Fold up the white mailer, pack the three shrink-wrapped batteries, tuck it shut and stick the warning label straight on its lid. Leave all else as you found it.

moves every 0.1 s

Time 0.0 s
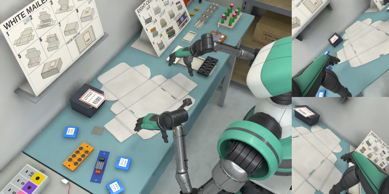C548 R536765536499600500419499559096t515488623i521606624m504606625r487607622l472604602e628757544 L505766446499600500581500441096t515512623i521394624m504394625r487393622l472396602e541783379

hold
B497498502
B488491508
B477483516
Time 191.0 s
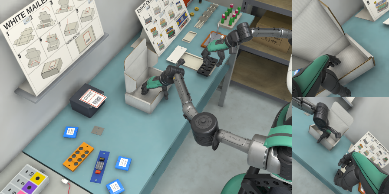C548 R571758538500600500407500537037t515521624i521572625m504573625r487573621l473575609e671734558 L509793523505600497587494451090t515505624i521401625m504400626r488401621l472401605e551737430

hold
L502488499t500502500i500498500m500499500r500498500l500499499
R501500500 L504476498
L504464497501499500500
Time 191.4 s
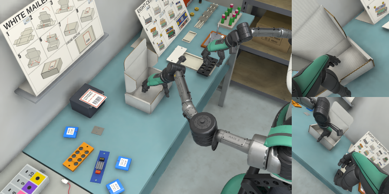C548 R571758539500600500407500537037t515521624i521572625m504573625r487573621l473575609e671734558 L510786522505600497587494451093t515507624i521399625m504400626r488399621l472400604e550735428

L504459495
L503460488500499499500
L502466479499498499500
L498476464499499498500e483489466
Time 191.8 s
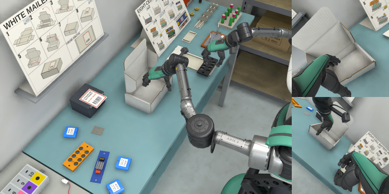C548 R571758539500600500407500537037t515521624i521572625m504573625r487573621l473575609e671734558 L511771516505600498588494453093t515507624i521399625m504400626r488399621l472400604e546730422

L494485452498500497500e482493455
L492492444498500496500
L494495443
L497498442499499498500
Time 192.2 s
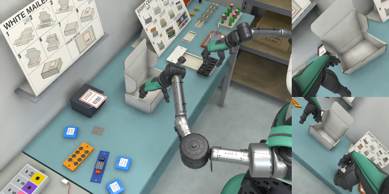C548 R571758538500600500407500537037t515521624i521572625m504573625r487573621l473575609e671734558 L508767496508600496588491453093t515507624i521399625m504400626r488399621l472400604e539729402

L500500443
L502502442500498499500
L504502442500496500500
L506502442500495501500e511497445
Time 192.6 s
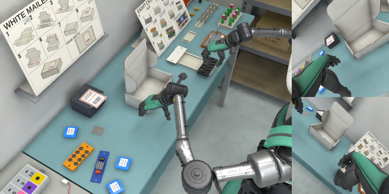C548 R571758539500600500407500537037t515521624i521572625m504573625r487573621l473575609e671734558 L508767469508600497590492457093t515507624i521399625m504400626r488399621l472400604e539731378

L506502443500495501500e515494446
L506502443500494501500
L506503442500494501500
L505503442501494501500
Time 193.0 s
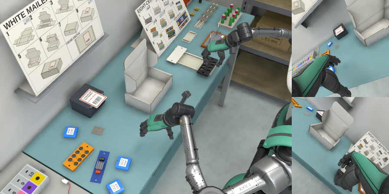C548 R571758539500600500407500537037t515521624i521572625m504573625r487573621l473575609e671734558 L510768445505600499594495465093t515507624i521399625m504400626r488399621l472400604e547729355

L503504442501494501500
L500505443500494502500
L497508444500495502500
L494512446500495502500
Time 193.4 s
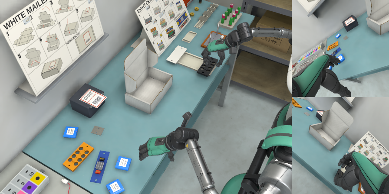C548 R571758538500600500407500537037t515521624i521572625m504573625r487573621l473575609e671734558 L510770424502600500596498472093t515507624i521399625m504400626r488399621l472400604e562723336

L494515450501496502500
L496511469
L498504488500499500500
hold
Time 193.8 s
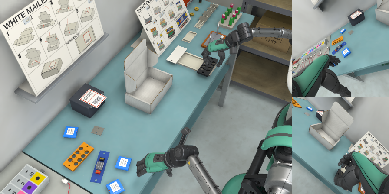C548 R571758538500600500407500537037t515521624i521572625m504573625r487573621l473575609e671734558 L508775410500600501597500475093t515507624i521399625m504400626r488399621l472400604e572719328

hold
hold
hold
B502500500
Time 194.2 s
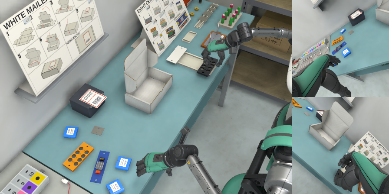C548 R571758538500600500407500537037t515521624i521572625m504573625r487573621l473575609e671734558 L508775410501600501597500475093t515507624i521399625m504400626r488399621l472400604e572719328

B507499501
B515498502
B523496502
B530495503
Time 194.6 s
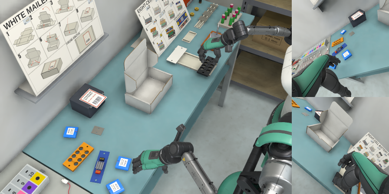C548 R567757541500600500407500536037t515521624i521572625m504573625r487573621l473575609e666734562 L504774412500600501597500476093t515507624i521399625m504400626r488399621l472400604e568719331

B535494503
B538494504
B539494504
B539495504
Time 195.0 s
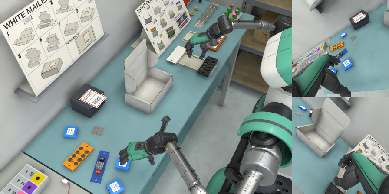C548 R553758551500600500406500535037t515521624i521572625m504573625r487573621l473575609e653734572 L491775421501600501597500477093t515507624i521399625m504400626r488399621l472400604e557719340

B537495504
B534495504
B529495503
B523496502
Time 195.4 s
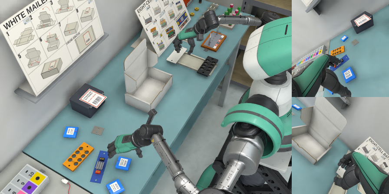C548 R538758560500600500406500534037t515521624i521572625m504573625r487573621l473575609e639734581 L478775430501600501598499478093t515507624i521399625m504400626r488399621l472400604e546719348

B515497501
L502499499500500501500
hold
hold
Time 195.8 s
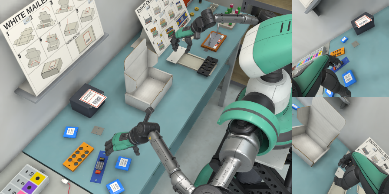C548 R537758561500600500406500534037t515521624i521572625m504573625r487573621l473575609e636734583 L477775431500600501598500478093t515507624i521399625m504400626r488399621l472400604e543719351

hold
hold
hold
hold
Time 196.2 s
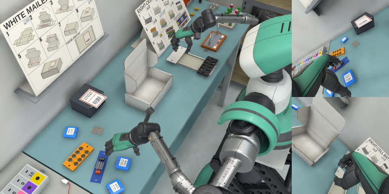C548 R537758561500600500406500534037t515521624i521572625m504573625r487573621l473575609e636734583 L477775431500600500598500478093t515507624i521399625m504400626r488399621l472400604e544719351

L501499499
hold
hold
hold
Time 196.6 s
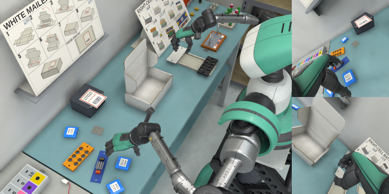C548 R537758561500600500406500534037t515521624i521572625m504573625r487573621l473575609e636734583 L477775431500600501598500478093t515507624i521399625m504400626r488399621l472400604e544719351

L499511500t500495500i500506500m500504500r500505500l500506503
L498521499
L498525499499501500500t500495500i500506500m500505500r500505500
L498524499t500496500i500504500m500505500r500505500
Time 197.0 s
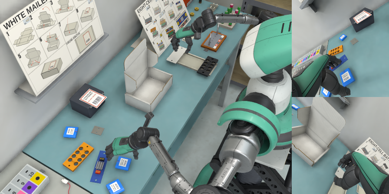C548 R537758561500600500406500534037t515521624i521572625m504573625r487573621l473575609e636734583 L476783431500600500597500477082t515502624i521406625m504404625r488404621l472405607e543720351

L499523499t500499500i500502500m499500500
L500521499t500491501i500506501m500502500
L501520500t500498500i500501500m500502500
L501518500t500494501i500504501m500502500
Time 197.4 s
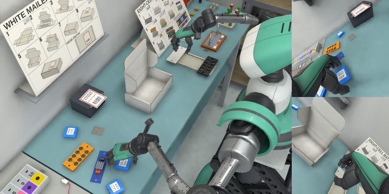C548 R537758561500600500406500534037t515521624i521572625m504573625r487573621l473575609e636734583 L476792431500600500597500477073t515497625i521410626m504407625r488407621l472406607e541722352

L500511500t500487500i500506500m500504500
Lt500502500i500498500m500501500l501502501
Lt500505499
Ll500501501
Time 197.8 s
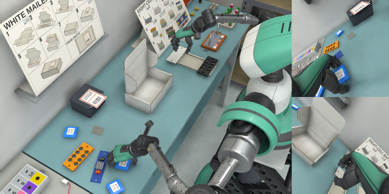C548 R537758561500600500406500534037t515521624i521572625m504573625r487573621l473575609e636734583 L476794431500600500597500477073t515496625i521409626m504409625r488407621l473407608e540723353

Lt500501499i500502500m500503500r500503500l500507502
Lt500493500i500509500m500509500r500509500l500510501
Lt500488500i500511500m500512500r500512500l500512501
Lt500488500i500511500m500512500r500512500
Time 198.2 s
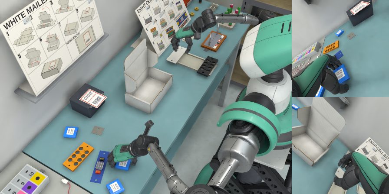C548 R537758561500600500406500534037t515521624i521572625m504573625r487573621l473575609e636734583 L476794431500600500597500477057t515489625i521418626m504418626r488417621l473419610e540723353

Lt500490500i500511500m500512500r500512500l500509499
Lt500495500i500510500m500506500r500510500l500503500
Li500501499m500500499r499500500
Lt500487498i500502499m500500499r500501500
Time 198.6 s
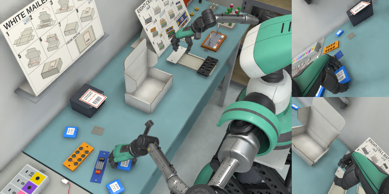C548 R537758561500600500406500534037t515521624i521572625m504573625r487573621l473575609e636734583 L476794431500600500597500477051t515489625i521423626m504422626r487423622l473423610e540723353

Lt500479497i500504499m500501499
Lt500482497i500507499m500503499r500502500
Lt500482497i500511499m500507499l500503500
Lm500508499
Lr501503499
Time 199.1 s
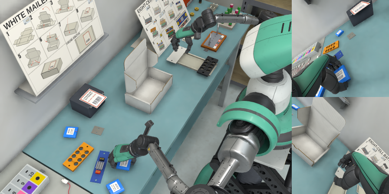C548 R537758561500600500406500534037t515521624i521572625m504573625r487573621l473575609e636734583 L476794431500600500597500477049t516486624i521421625m504422626r487422622l472425610e540723353

Lt499482497
hold
hold
L500492500
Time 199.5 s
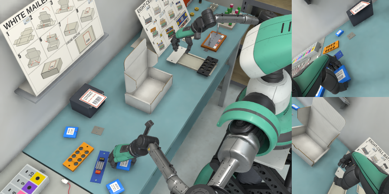C548 R537758561500600500406500534037t515521624i521572625m504573625r487573621l473575609e636734583 L476794431500600500597500477049t516486624i521422626m504422626r488422621l472426610e540723353

L500483500
L500474500
L500468501
L500461505
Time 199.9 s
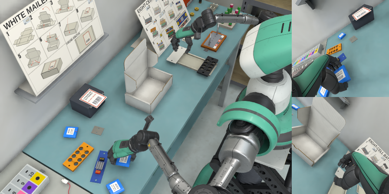C548 R537758561500600500406500534037t515521624i521572625m504573625r487573621l473575609e636734583 L476784431500600500597500477049t515486624i521422626m504422626r488422621l472426610e542721352

L500456510500501500500
L500458518500503500500
L499465525500505500500
L498477533500509499500
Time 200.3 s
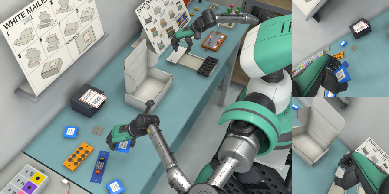C548 R537758561500600500406500534037t515521624i521572625m504573625r487573621l473575609e636734583 L476769436499600500597501475049t515486624i521422626m504422626r488422621l472426610e539721354

L496487538500514499500
L496493541500518500500
L497495542501519501500e477507522
L499496544501519501500
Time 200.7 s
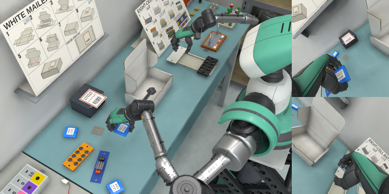C548 R537758561500600500406500534037t515521624i521572625m504573625r487573621l473575609e636734583 L475764454500600500588500452049t515486624i521422626m504422626r488422621l472426610e528725363

L502497547500517500500
L510499547500512500500
L519500546500506499500
L530504540498498498500
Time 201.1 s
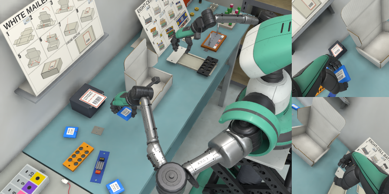C548 R537758561500600500406500534037t515521624i521572625m504573625r487573621l473575609e636734583 L479763474501600499577499437049t515486624i521422626m504422626r488422621l472426610e518729376

L539507535497491496500e482504536
L543509532496488495500
L542510532496488495500
L537509537498492496500
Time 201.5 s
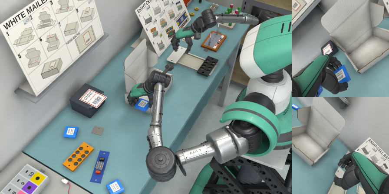C548 R537758561500600500406500534037t515521624i521572625m504573625r487573621l473575609e636734583 L496767488508600495585491449049t515486624i521422626m504422626r488422621l472426610e511732393

L531507543499495498500
L527506547500498500500t498482497m501506498r500502500e493503552
L523504547501500503500
L514505540502500504500
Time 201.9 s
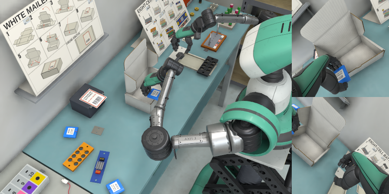C548 R537758561500600500406500534037t515521624i521572625m504573625r487573621l473575609e636734583 L507770504509599495588489453049t515486624i521422626m504422626r488422622l472426610e509734414

L504508532503500505500
L486512527504500505500
L473514524503501505500
L477510515502501504500t501482498i500509499
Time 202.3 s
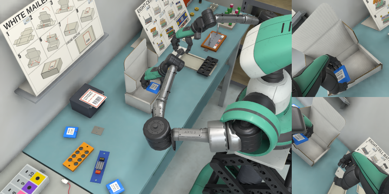C548 R537758561500600500406500534037t515521624i521572625m504573625r487573621l473575609e636734583 L504775520502600499588498452049t514486624i521422626m504422625r488422622l472426610e510736424

hold
L499500500
hold
L499501499
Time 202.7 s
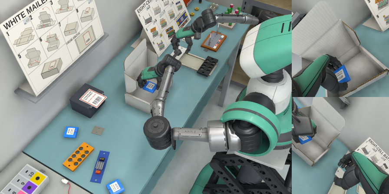C548 R537758561500600500406500534037t515521624i521572625m504573625r487573621l473575609e636734583 L502776521500600500588500452049t514486625i521422626m504422625r488422622l472426610e510737425

L494513497500499500500e500502495
L489525494e501507492
L491529494e502510493
L495527496e502510495
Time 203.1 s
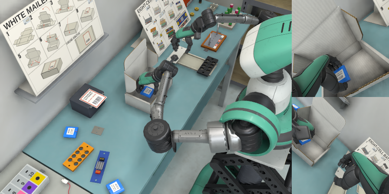C548 R537758561500600500406500534037t515521624i521572625m504573625r487573621l473575609e636734583 L499783520500600500588500453049t514486625i521422626m504422625r488422622l472426610e510739422

L498521499
L500518500t502481497
L501512500
L501508499
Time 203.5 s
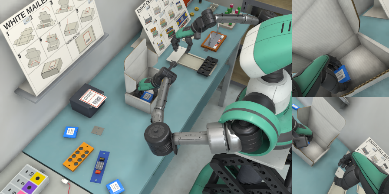C548 R537758561500600500406500534037t515521624i521572625m504573625r487573621l473575609e636734583 L498792519500600500588500453049t515486625i521422626m504422625r488422622l472426610e511742422

hold
L500500500
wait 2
Lt500491499i500505499m500503499r500501500
Lt501500500i500500501m500501500r500500501
Lt500501500i500499500m500499500r500499500l500499500
Lt500501500i500498500m500498500r500498500l500498500
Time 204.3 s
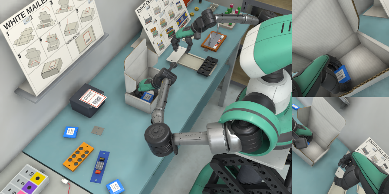C548 R537758561500600500406500534037t515521624i521572625m504573625r487573621l473575609e636734583 L498793519500600500588500453052t516488625i521421626m504421625r488421622l472426610e511743422

Lt500501500i500498500m500497500r500497499l500497500
Lt500502500i500497500m500497500r500497500l500496500
L500500500t500508500i500492500m500492500r500492500l500487500
Lt499509500i500488499m500491500r500490500l500485499
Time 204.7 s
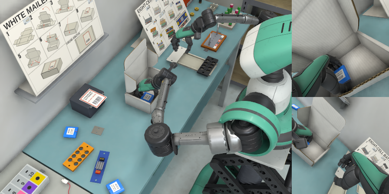C548 R537758561500600500406500534037t515521624i521572625m504573625r487573621l473575609e636734583 L498793519500600500588500453062t516492625i521415626m504415625r488415622l472415610e511743422

Lt499506500i500491499r500492500
hold
Li500501500
Lm499498500
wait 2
R500500501 L500494500
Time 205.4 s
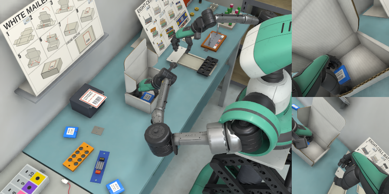C548 R537758561500600500406500534037t515521624i521572625m504573625r487573621l473575609e636734583 L498793519500600500588500453072t515497625i521410625m504409625r488409622l472409609e511743422

R501499503 L500484500
R501499506 L501473500m500501500
R502498510 L503466502
R503498514 L506465503e496484505
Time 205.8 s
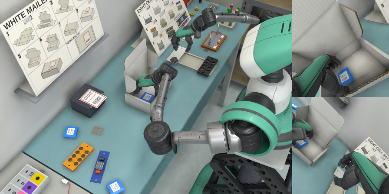C548 R537757564500600500406500534037t515521624i521572625m504573625r487573621l473575609e638733583 L498783520500600500588500453072t515497625i521410625m503409625r488409622l472409609e510740422

R503498517 L510468502
R503498520 L518474494499500498500
R504497522 L528480481498499495500
R504497518 L524487469497499494500
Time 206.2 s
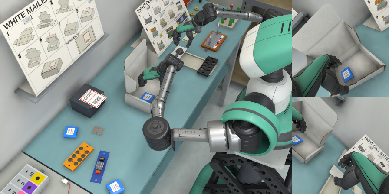C548 R538757571500600500406500534037t515521624i521572625m504573625r487573621l473575609e642732583 L504773518502600499588498453072t515497625i521410625m503410625r488409622l472409609e509735422

R502498509 L507491463496500494500
L489494458497500494500e499494461
L479496454498500496500
L474495453499501498500
